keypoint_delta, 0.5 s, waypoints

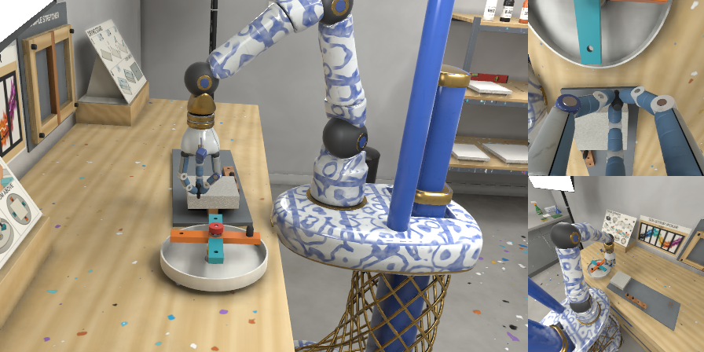R -113 487 1096, 1 100 0, -93 1 38, 9, tips 0 -10 145, 10 7 145, -13 6 145. Base. Camera 1475, 3 38 93, 100 -8 0

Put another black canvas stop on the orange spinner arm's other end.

R482508389512500493488500503t500524484i469482473m533484474 B500500500
